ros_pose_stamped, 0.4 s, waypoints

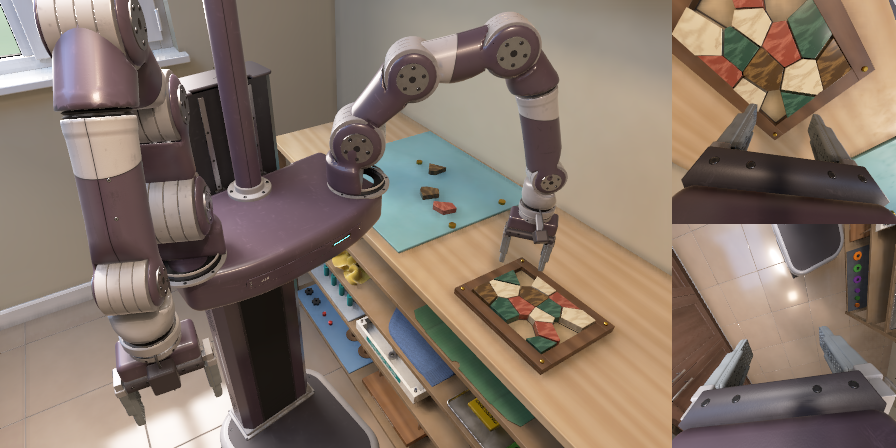R 248 -301 1067, 0 0 -100, 26 96 0, 94. L 320 456 943, 1 0 -100, -88 -47 -1, 73. Base. Camera 680 -346 1645, -63 48 -60, 62 78 -2
right_pose: {position: {x: 0.2477, y: -0.3013, z: 1.0671}, orientation: {x: -0.133, y: -0.991, z: -0.002, w: 0.001}}
right_gripper: {position: 0.0940}
left_pose: {position: {x: 0.3197, y: 0.4564, z: 0.9430}, orientation: {x: -0.858, y: 0.514, z: -0.004, w: 0.004}}
left_gripper: {position: 0.0726}
base: {forward: 0.0000, left: 0.0000, turn_left: 0.000}

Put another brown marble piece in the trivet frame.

right_pose: {position: {x: 0.2476, y: -0.3010, z: 1.0672}, orientation: {x: -0.133, y: -0.991, z: -0.002, w: 0.001}}
left_pose: {position: {x: 0.1617, y: 0.5086, z: 0.9422}, orientation: {x: -0.891, y: 0.455, z: -0.001, w: 0.001}}
base: {forward: 0.0001, left: 0.0000, turn_left: 0.000}
